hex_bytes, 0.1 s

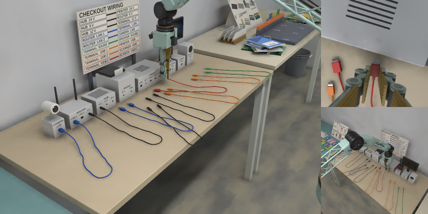R 19 712 1706, 0 100 0, 46 0 89, 19. Base. Camera 1567, 0 47 88, 100 1 0

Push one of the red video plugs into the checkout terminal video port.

82983F812803804890FF4800800800
